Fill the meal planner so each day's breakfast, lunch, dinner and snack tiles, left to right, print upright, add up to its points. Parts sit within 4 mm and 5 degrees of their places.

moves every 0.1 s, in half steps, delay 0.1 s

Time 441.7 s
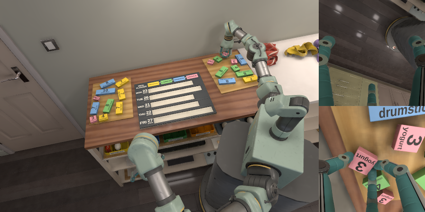C552 R598749557500600500457500410029t500454646i509506646m491506646e621693491 L474687311500600500540500592142t500582647i571459647m429459647e507656256

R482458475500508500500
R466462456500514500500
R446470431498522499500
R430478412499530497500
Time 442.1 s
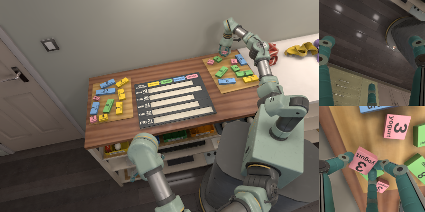C552 R593743552500600500452500413029t500454646i509506646m491506646e625691490 L474687311500600500540500592142t500582647i571459647m429459647e507656256

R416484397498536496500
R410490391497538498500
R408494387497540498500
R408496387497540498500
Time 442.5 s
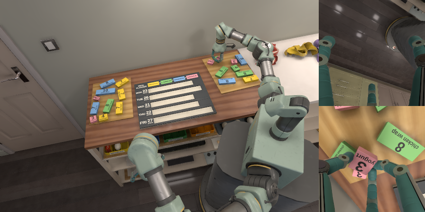C552 R579741536502600499435501424029t500454646i509506646m491506646e630692489 L474687311500600500540500592142t500582647i571459647m429459647e507656256

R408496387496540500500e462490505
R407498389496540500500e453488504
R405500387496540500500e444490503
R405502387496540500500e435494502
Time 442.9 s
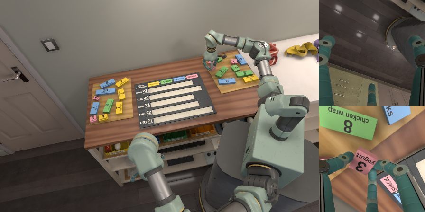C552 R559740512503600496416500446029t500454646i509506646m491506646e625690490 L474687311500600500540500592142t500582647i571459647m429459647e507656256

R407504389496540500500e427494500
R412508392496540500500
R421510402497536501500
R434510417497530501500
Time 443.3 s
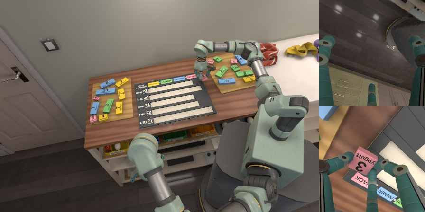C552 R542742492503600494405500469029t500454646i509506646m491506646e612689490 L473687311500600500540500592142t500582647i571459647m429459647e507656256

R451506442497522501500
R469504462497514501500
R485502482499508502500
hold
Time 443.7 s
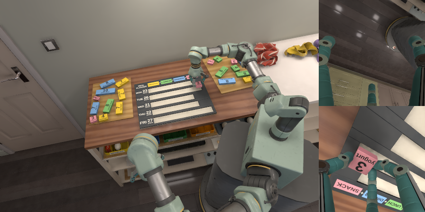C552 R533744481502600492402500482029t500454646i509506646m491506646e603690489 L473687311500600500540500592142t500582647i571459647m429459647e507656256

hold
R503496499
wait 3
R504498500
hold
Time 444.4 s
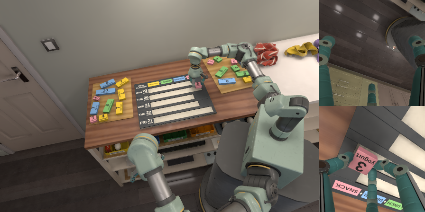C552 R532744481501600492402500482029t500454646i509506646m491506646e602691489 L474687311500600500540500592142t500582647i571459647m429459647e507656256

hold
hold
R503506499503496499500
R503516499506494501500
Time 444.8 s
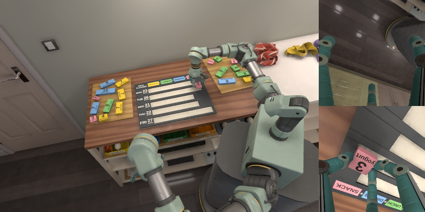C552 R533744481501600492402500482029t500454646i509506646m491506646e603691489 L474687311500600500540500592142t500582647i571459647m429459647e507656256

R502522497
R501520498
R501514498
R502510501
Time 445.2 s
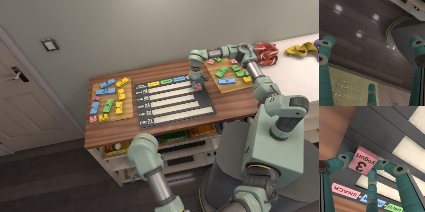C552 R533748481501600495402500480029t500454646i509506646m491506646e603692490 L474687311500600500540500592142t500582647i571459647m429459647e507656256

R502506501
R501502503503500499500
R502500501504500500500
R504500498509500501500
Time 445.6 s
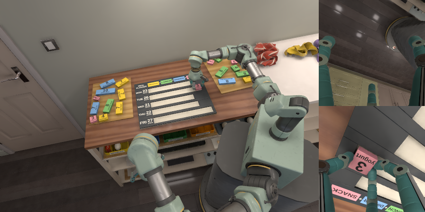C552 R533750482501600496402500480029t500454646i509506646m491506646e603693490 L474687311500600500540500592142t500582647i571459647m429459647e507656256

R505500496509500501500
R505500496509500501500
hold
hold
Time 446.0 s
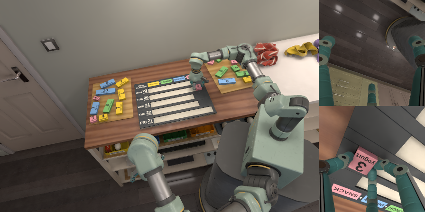C552 R533751481500600501402501480029t500454646i509506646m491506646e603693490 L474687311500600500540500592142t500582647i571459647m429459647e507656256

R501498498
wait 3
Rt500493500i507504500m493504500
Rt500488499i507504499m493504499
Rt500484499i507504499m493504499
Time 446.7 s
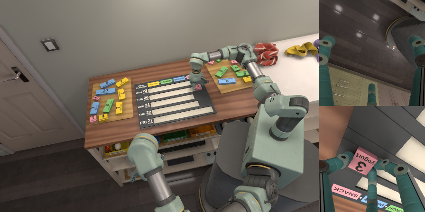C552 R533751481500600501402501480034t500451646i511507645m489507645e603693490 L474687311500600500540500592142t500582647i571459647m429459647e507656256

Rt500492500i508505500m492505500
Rt500502501i504502501m496502501
Rt500507501i502500502
Rt500506501
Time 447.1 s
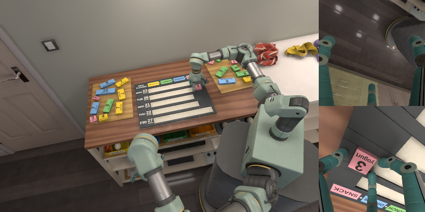C552 R533751481500600501402501480052t500441646i518512645m482511645e603693490 L474687311500600500540500592142t500582647i571459647m429459647e507656256

Rm500499501
Rt500502500
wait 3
R501490498
R503482499
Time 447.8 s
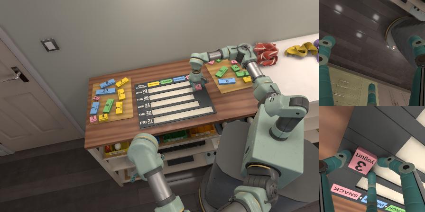C552 R533751481500600501402501480047t500448646i518511646m481511647e603693490 L474687311500600500540500592142t500582647i571459647m429459647e507656256

R504472500500498500500
R510466506500494500500
R527466517500488500500
R547468531500478500500
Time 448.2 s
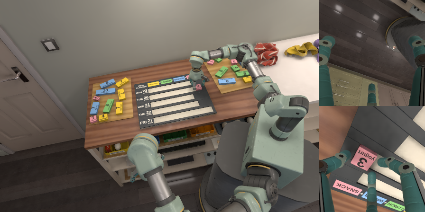C552 R534747482500600501402501478047t500448646i518511646m481511647e604691490 L474687311500600500540500592142t500582647i571459647m429459647e507656256

R574476548500466500500
R593482562500456500500
R606488572500450500500
R611492575500448500500
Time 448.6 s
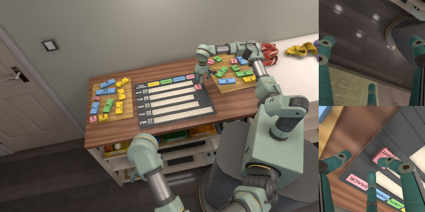C552 R546742490500600501409500460047t500448646i518511646m481511647e616690490 L473687311500600500540500592142t500582647i571459647m429459647e507656256

R613494576500446500500
R613496576500444500500
R613498576501444498500
R613498576501444498500
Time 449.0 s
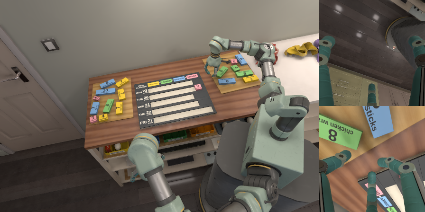C552 R567741505499600500428499431047t500448646i518511646m481511647e635695489 L474687311500600500540500592142t500582647i571459647m429459647e507656256

R613500576501446498500
R613502576499446497500
R613506576501444498500
R609508574501446498500
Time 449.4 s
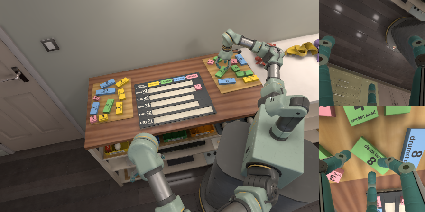C552 R588742520499600500456499410047t500448646i518511646m481511647e647701486 L474687311500600500540500592142t500582647i571459647m429459647e507656256

R600510566501450498500
R583510556501458498500
R560508539501470498500
R539506524501480498500
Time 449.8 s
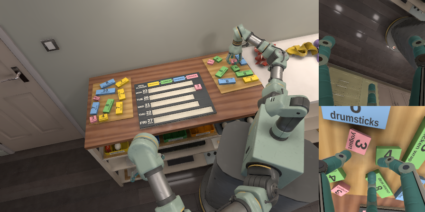C552 R607745533499600499487499401047t500448646i518511646m481511647e653704483 L474687311500600500540500592142t500582647i571459647m429459647e507656256

R520502510
R508498502
hold
hold
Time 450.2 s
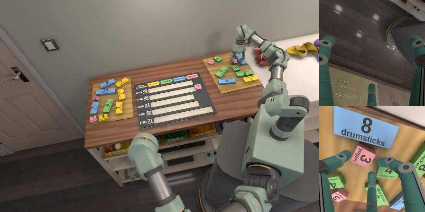C552 R612746537500600499496499400047t500448646i518511646m481511647e654704483 L474687311500600500540500592142t500582647i571459647m429459647e507656256

hold
hold
hold
R498496496
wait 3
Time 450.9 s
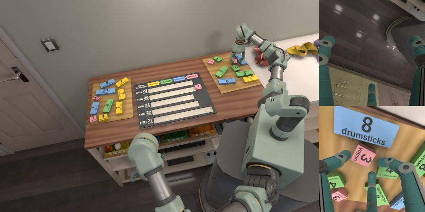C552 R612746537500600500495500400047t500448646i518511646m481511647e654704483 L474687311500600500540500592142t500582647i571459647m429459647e507656256

R502504497
R501512498502500501500
R502520497
R501522498
R502518497
